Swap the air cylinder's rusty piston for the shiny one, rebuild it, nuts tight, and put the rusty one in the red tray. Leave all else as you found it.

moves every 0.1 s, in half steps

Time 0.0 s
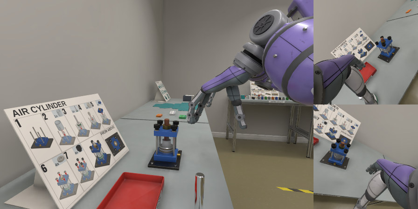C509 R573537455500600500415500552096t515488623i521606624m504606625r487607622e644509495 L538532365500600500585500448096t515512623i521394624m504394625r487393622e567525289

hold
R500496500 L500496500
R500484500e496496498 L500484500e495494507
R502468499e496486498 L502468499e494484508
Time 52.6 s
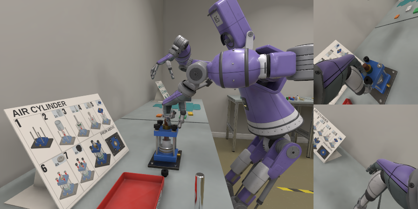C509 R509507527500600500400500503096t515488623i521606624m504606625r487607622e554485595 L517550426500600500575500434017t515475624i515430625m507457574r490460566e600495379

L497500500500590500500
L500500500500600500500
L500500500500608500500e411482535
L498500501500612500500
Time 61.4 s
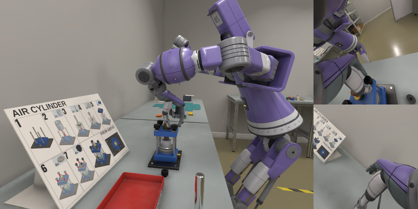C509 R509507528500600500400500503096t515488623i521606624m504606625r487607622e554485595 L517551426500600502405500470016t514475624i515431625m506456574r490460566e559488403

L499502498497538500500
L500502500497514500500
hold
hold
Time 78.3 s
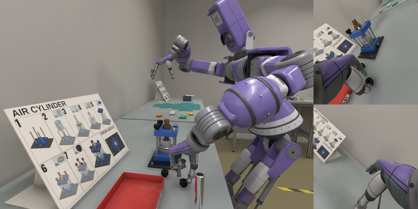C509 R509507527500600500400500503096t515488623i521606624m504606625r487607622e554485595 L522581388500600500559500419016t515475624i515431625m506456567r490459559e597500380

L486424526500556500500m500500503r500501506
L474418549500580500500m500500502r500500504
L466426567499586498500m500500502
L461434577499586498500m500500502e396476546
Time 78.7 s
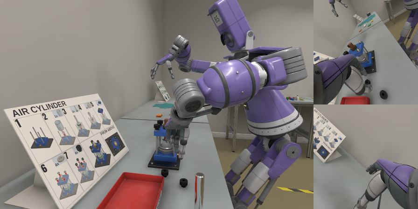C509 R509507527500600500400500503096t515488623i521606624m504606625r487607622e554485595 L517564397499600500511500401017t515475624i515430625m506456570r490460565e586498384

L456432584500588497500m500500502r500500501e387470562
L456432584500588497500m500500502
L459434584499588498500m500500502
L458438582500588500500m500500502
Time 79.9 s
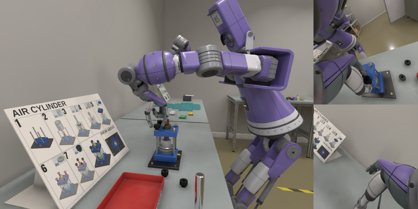C509 R509507527500600500400500503096t515488623i521606624m504606625r487607622e554485595 L501552429500600501403500476017t515475624i515430625m506456574r490460566e545492421

hold
hold
Lt500499500i500502500
Lt500496500i500505500
Li500505500
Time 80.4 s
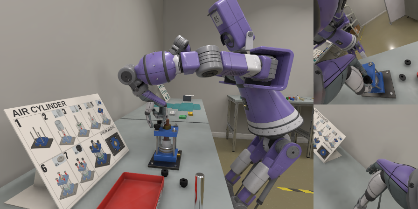C509 R509507528500600500400500503096t515488623i521606624m504606625r487607622e554485595 L500552429500600500403500476013t515473624i515433626m507456574r490460566e546492421

Lt500496500i500505500
Lt500497500i500505500
Lt500497500i500501499
Lt500496499i501506498
Lt501489497i502513496m500500497r500500497
Lt501483495i503519494
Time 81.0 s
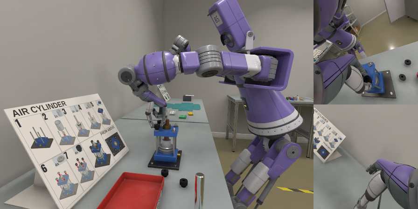C509 R509507528500600500400500503096t515488623i521606624m504606625r487607622e554485595 L501552429500600500403500476009t515470624i516437625m507456572r490459564e546492421

L500500500500482500500i503519494m500500497r500500497
L499500498500458500500m500500497r500500497
L499500498500430500500t502483495m500500497r500500497e519500464
L499502498500406500500m500500497r500500497
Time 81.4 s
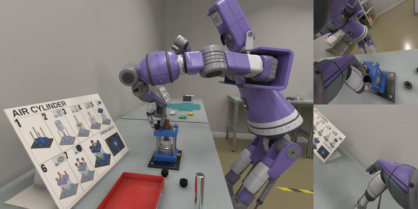C509 R509507528500600500400500503096t515488623i521606624m504606625r487607622e554485595 L500552429500600500420500440008t514469624i516437625m507456569r490459561e548493417

L499500498500390500500
L499500498500388500500m500500497r500499497e572490410
L500500500501388502500
L502500499501388502500t503484494m500500497r500499498e592488417
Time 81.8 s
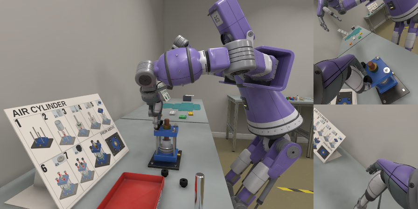C509 R509507528500600500400500503096t515488623i521606624m504606625r487607622e554485595 L500552429500600499490499401008t515470624i516437625m507456565r490458557e562491399

L502500499501388502500
L502500499501390502500m500499498r500499499e586486443
L502500499501404502500
L500500500503418503500
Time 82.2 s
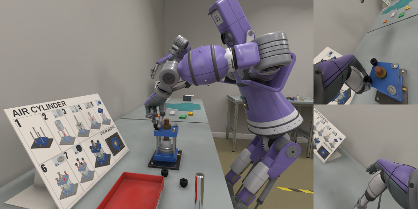C509 R509507528500600500400500503096t515488623i521606624m504606625r487607622e554484595 L500552429500600499562499422009t515470624i516437625m507455563r490457556e580488387

L500500500501426502500
L501500502501430502500
L501500502500430500500t504483495e519512488
Re499506498 L501500502500432500500e509524495
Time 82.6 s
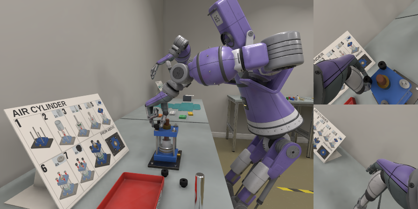C509 R509507528500600500400500503096t515488623i521606624m504606625r487607622e554485595 L500552429500600500593500465009t515470624i516438625m507455563r490457556e586488384

Re499504498 L501500502500424500500e497524500
L501502502500414500500
L501502502500404500500
L501500502500396500500
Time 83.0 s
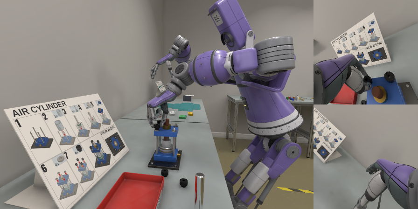C509 R509507527500600500400500503096t515488623i521606624m504606625r487607622e554485595 L501552429500600500595500530009t515470624i516437625m507455563r490457556e582491386

L500500503499390498500e419486547
Re503494503 L500502503499388498500
L498500501499388498500
L498500501499388498500e419492574
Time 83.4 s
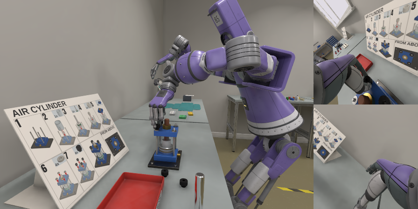C509 R510507527500600500400500503096t515488623i521606624m504606625r487607622e554484595 L501552429499600501542500591009t515471624i516438625m507455563r490457556e565488397

L500500503499388498500
L500502503500388497500t505481494i502516494e437490574
L500502503500392497500e446478574
L498500501500416497500e464482556
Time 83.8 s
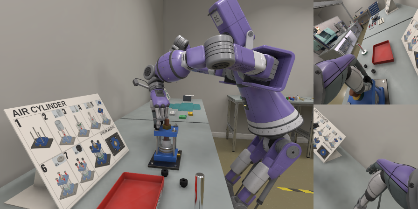C509 R509507528500600500400500503096t515488623i521606624m504606625r487607622e554484595 L501552429499600500464500593009t515470624i516437625m507455563r490457556e552486412

L498500501500442497500
L498500501499470498500
hold
L498500501502498499500
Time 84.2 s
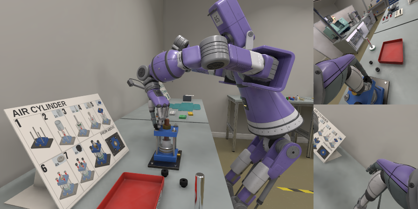C509 R510507528500600500400500503096t515488623i521606624m504606625r487607622e554484595 L501552429499600499446500584009t515470624i515437625m507455563r490457556e549486416

hold
hold
L500500500500500500500
hold
hold
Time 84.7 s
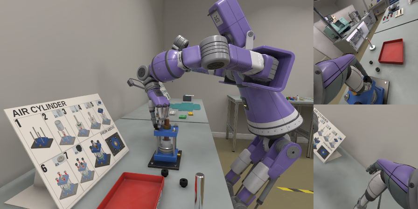C509 R509507528500600500400500503096t515488623i521606624m504606625r487607622e554484595 L501552429499600499446500584009t515470624i515437625m507455563r490457556e549486416

hold
L497500500502502499500t504486496i502514496
L498500501502508499500t502495499i501505499e498490504
L500498500502524499500t500501500i500499500e503476500
L500496500502544499500t500501500
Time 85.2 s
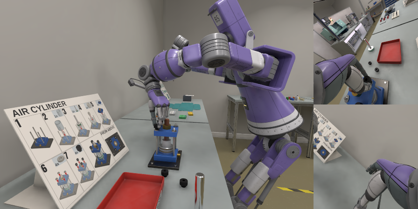C509 R509507527500600500400500503096t515488623i521606624m504606625r487607622e554484595 L500551429499600499453500589010t515471624i515436626m507455563r490457556e550483416

L500494500500572497500t500502500i500499500
L500492500500596497500t500502500i500498500
L503496500502610499500t500503500i500497500
L503498500500612500500t500503500
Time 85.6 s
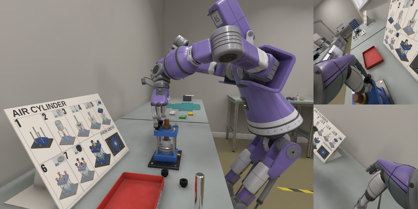C509 R509507528500600500400500503096t515488623i521606624m504606625r487607622e554484595 L500550429500600500519500598015t515474624i515433626m507455563r490457556e558480406

L501500502500610500500t500501500m500501502r500501502
L500500500502612499500m500501506r500501505
L502502499502612499500m500502507r500502506
L502500499503608500500i500499500m500500506r500501506
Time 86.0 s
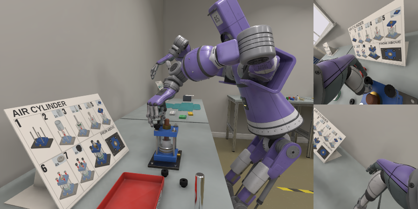C509 R509507528500600500400500503096t515488623i521606624m504606625r487607622e554484596 L500550429501600499586500551016t515475624i515431626m507457568r490459561e575484391

L500500500501600502500t500501500m499500505r500501504
L500500500501594502500m500500502r500500503
L499502498503584500500m500500502
L497500497503578500500
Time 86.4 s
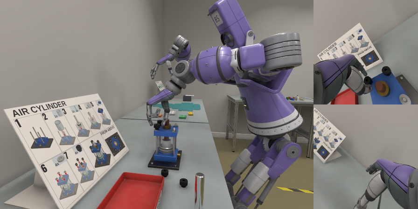C509 R509507528500600500400500503096t515488623i521606624m504606625r487607622e554484596 L501550430500600499598500481017t515476624i515430626m507457573r490460565e586489384

L500500497503574500500
L499500498502572499500
Re502500499 L497500500502576499500m500500501e475522508
L497500500502578499500e467534513
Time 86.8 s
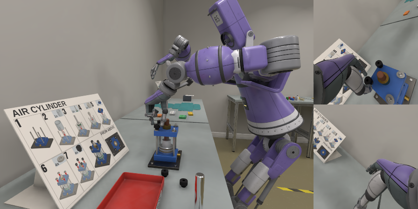C509 R509507528500600500400500503096t515488623i521606624m504606625r487607622e554484595 L500550429500600499573500431017t515476624i515430626m507457574r490460566e584492385

L500502497500590500500e453534522
L500500500500602500500
L498500501500608500500
L498502501500612500500
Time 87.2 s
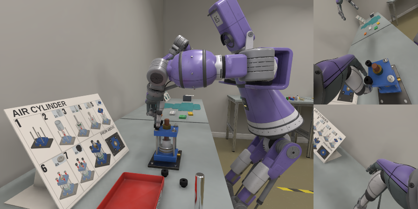C509 R509507527500600500400500503096t515488623i521606624m504606625r487607622e554484595 L500550429499600500507500400017t515476624i515430626m507457574r490460566e570497392

L498500501499612498500e408498583
L501500502499612498500
L500502500497612500500e423490594
L500508500494610500500
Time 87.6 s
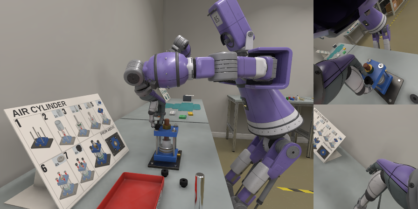C509 R509507528500600500400500503096t515488623i521606624m504606625r487607622e554484595 L501550430499600502438501421017t515476624i515430626m507457574r490460566e552497410

L499504498494596500500e457488570
L500504497496570498500e476482545
L500500497497542500500
hold
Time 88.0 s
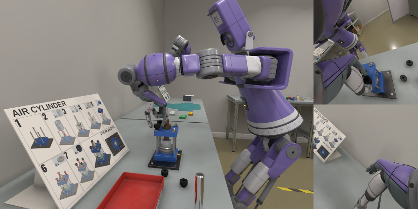C509 R509507528500600500400500503096t515488623i521606624m504606625r487607622e554484595 L501552429500600501403501474017t515476624i515431626m507457574r490460566e546495420

hold
Li500502499
Lt500496500i500506500
Li500505500
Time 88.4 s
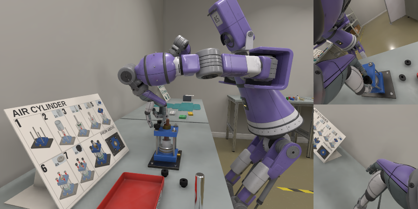C509 R509507528500600500400500503096t515488623i521606624m504606625r487607622e554484595 L501552429500600500403500476013t515474624i515434626m507457574r490460566e546494421

Lt500496500i500504500
Lt500496500i500501499
hold
Lt500498499i500505499
Lt500494498i501510498m500500497r500500498
Lt501490497i502514496r500500497
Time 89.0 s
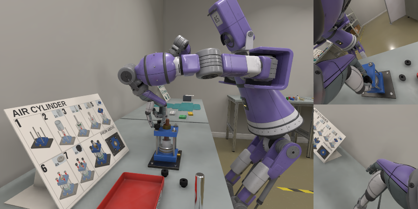C509 R509507528500600500400500503096t515488623i521606624m504606625r487607622e554484595 L501552429500600500403500476010t515471624i515436625m507457573r490460564e546494421

L500502500500486500500i502512497m500500497r500500497
L499502498500462500500i502512497m500500497r500500497
L499500498500432500500m500500497r500500497e521500466
L500500500500408500500m500500497r500500497
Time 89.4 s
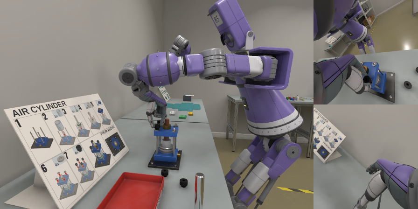C509 R509507528500600500400500503096t515488623i521606624m504606625r487607622e554484596 L501552429500600500418500442009t514470624i516437625m507457569r490459560e548495417

L499500498500392500500m500500497r500499497
L499500498501388502500e575496407
L499500498501388502500m500500497r500499498
L499500498501386502500e592490417
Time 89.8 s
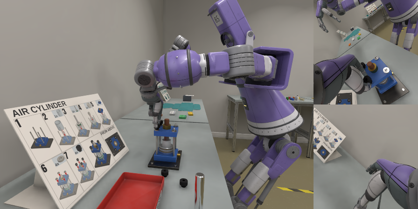C509 R509507528500600500400500503096t515488623i521606624m504606625r487607622e554484596 L501552429500600499488499401009t515470624i516437625m507457565r490458557e562494399

L499500498501386502500m500499498r500499498
L500502497501386502500
L502500499501400502500
L502500499501412502500m500499499e553488472
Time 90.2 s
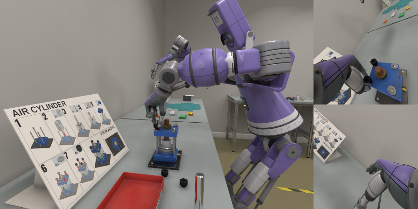C509 R509507528500600500400500503096t515488623i521606624m504606625r487607622e554484596 L500552429501600499562499422009t514470624i516437625m507456564r490457556e580493386

L502502499501420502500
L502500499501422502500
L500500500501426502500
L500502500500426500500
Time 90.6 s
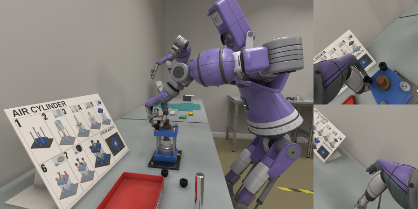C509 R509507528500600500400500503096t515488623i521606624m504606625r487607622e554484596 L500552429500600500593500462010t514470624i516437625m507455563r490457556e587491384

Re501500502 L502502499500420500500e490506504
L500502500498412501500t503490498
L500500500497406500500
L500500500499394498500
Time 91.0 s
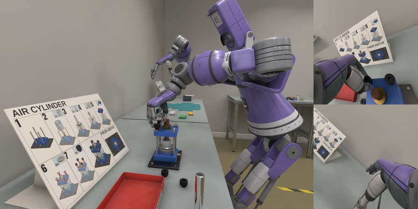C509 R509507527500600500400500503096t515488623i521606624m504606625r487607622e554484596 L500551429500600500594500535010t515471624i516437625m507455563r490457556e581491386

L500502500500390500500
L500502500497386500500e414486560
L500502500499390498500
L498500501499388498500
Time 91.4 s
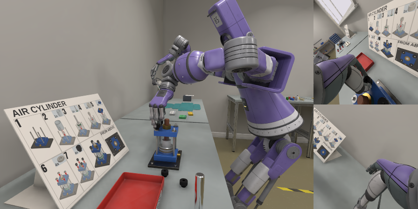C509 R509507528500600500400500503096t515488623i521606624m504606625r487607622e554485595 L500551429499600501536499593010t514471624i516438625m507455563r490457556e564489398

L500502503497388497500e431494574
L501502502499388496500t505489497i501509497e438468581
Re500502500 L501502502499398498500e451466572
L500500503499422498500e467482553
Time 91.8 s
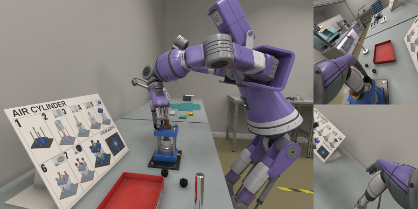C509 R509507528500600500400500503096t515488623i521606624m504606625r487607622e554484596 L501552429499600500466500594010t515471624i515437625m507455563r490457556e552485413

L498500501500450497500
hold
L500500500500494500500
hold
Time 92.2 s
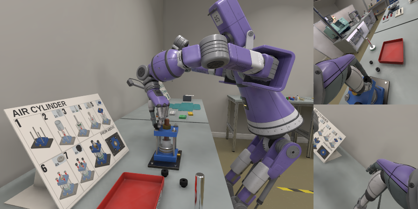C509 R509507528500600500400500503096t515488623i521606624m504606625r487607622e554484595 L501551429500600500446500584010t516470624i515437625m507455563r490457556e549485416

hold
L500500500500502500500t501495499i501506499
L498500501500508500500t500499500i500501500
L500498500502524499500t500501500i500499500
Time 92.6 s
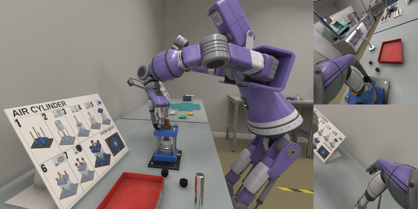C509 R509507528500600500400500503096t515488623i521606624m504606625r487607622e554484595 L501551429500600500450500587011t516471624i515435626m507455563r490457556e549484416

L500496500502544499500t500502500i500499500
L500494500500572500500t500502500i500498500e525478468
L500492500500598500500t500502500i500498500
L500494500500610500500t500502500e552480441
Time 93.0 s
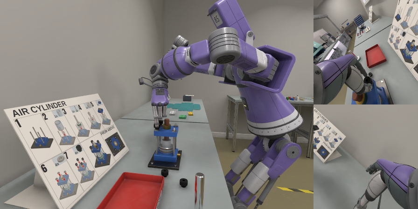C509 R509507528500600500400500503096t515488623i521606624m504606625r487607622e554485595 L500550429500600500509500600015t516474624i515433626m507455563r490457556e555481409

L500498500501610502500i500498500m500501502r500501502
L501502502500610500500t499501500m500501505r500501505
L503502500500610500500m499500506r500501505
L500500500503610500500m499500506r500501506
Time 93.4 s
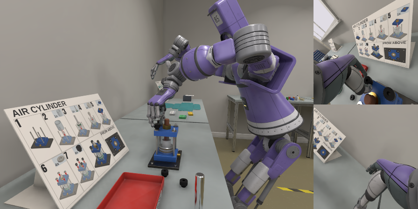C509 R509507528500600500400500503096t515488623i521606624m504606625r487607622e554485595 L501550429501600499580500559016t516475624i515431626m506456569r490459561e570482394

L500500497503606500500m500500502r500501505
L500500497501600502500m500500502r500501504
L499500498501594502500m500500502
L499498498503586500500
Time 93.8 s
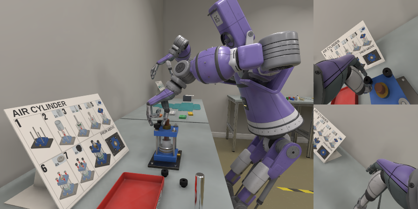C509 R509507527500600500400500503096t515488623i521606624m504606625r487607622e554485595 L501550429500600499599500489016t515475624i515431626m506456572r490460566e585488385

L497498497503578500500m500500502
L497500497503574500500m500500502
L499500498502574499500
Re502500499 L497500500500576500500e477522507
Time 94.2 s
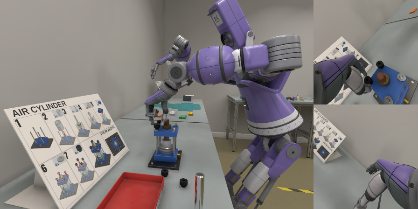C509 R509507527500600500400500503096t515488623i521606624m504606625r487607622e554484595 L501550429500600499578499437016t515475624i515431626m506456573r490460566e586490384

Re502500499 L497500500500580500500m500500501e467536513
L500502497500590500500
L499500498500600500500
L498502501502608499500
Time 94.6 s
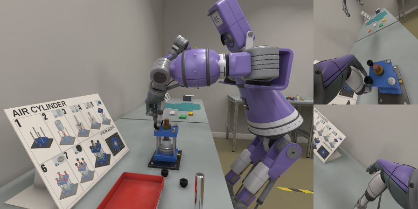C509 R509507527500600500400500503096t515488623i521606624m504606625r487607622e554484595 L501550429500600500527500404016t515475624i515431626m506456574r490460566e575496389

L498502501500610500500
L498502501500612500500e408498583
L500500500497610500500
L500500500497614500500
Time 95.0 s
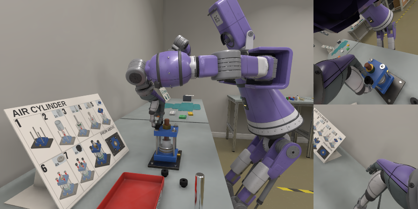C509 R509507527500600500400500503096t515488623i521606624m504606625r487607622e554484595 L500550429499600502438501421016t515475624i515431626m506456574r490460566e556496405

L500506500496612498500e439494591
L500506500494594500500
L500504497494568500500e478482541
L500502497497542500500
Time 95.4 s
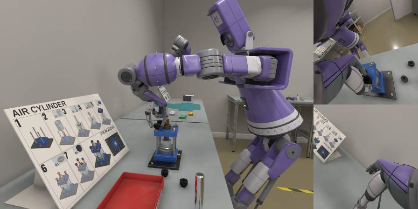C509 R509507528500600500400500503096t515488623i521606624m504606625r487607622e554484595 L501552429500600501404501473016t515475624i515431626m506456574r490460566e546495420

L499498498497516500500
L499500498
hold
Li500502500
Lt500496500i500506500
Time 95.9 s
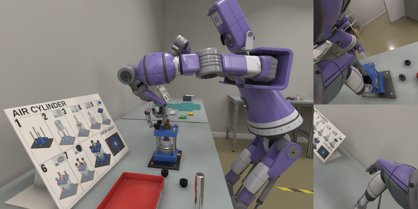C509 R509507527500600500400500503096t515488623i521606624m504606625r487607622e554484595 L500551429500600500403501476016t515475624i515432626m506456574r490460566e546494421

Li500506500
Lt500496500
Lt500499500i500501499
Lt500497499i501507498
Lt500492498i501512497m500500497r500499498
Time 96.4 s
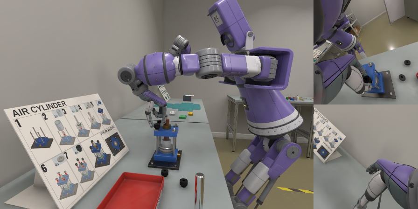C509 R509507528500600500400500503096t515488623i521606624m504606625r487607622e554484595 L500551429500600500403500476011t515472624i515435626m506456574r490460566e546494421

Lt500489497i502515496r500500497
Lm500500497r500500497
L498500501500484500500t501490497m500500497r500500497
L498500501500460500500m500500497r500500497
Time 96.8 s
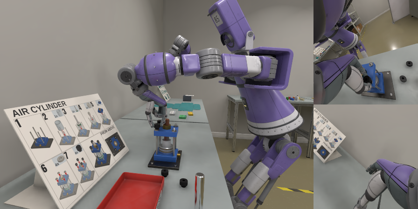C509 R509507528500600500400500503096t515488623i521606624m504606625r487607622e554484595 L501551429501600500404501472010t515471624i515436626m507456570r490460562e546494421

L500500500501432502500m500500497r500500497
L500500500500406503500m500500497r500500497e538498434
L499500498500394500500
L499500498501390502500i502513496m500500497r500499498e571492411
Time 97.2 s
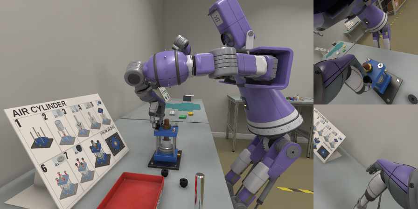C509 R509507528500600500400500503096t515488623i521606624m504606625r487607622e554484596 L501552429500600499448499414010t515471624i515436626m507456566r490459558e554495408

L499500498501388502500
L499500498503386500500m500500497r500499498
L499500498501388502500e591488431
L499500498501388502500
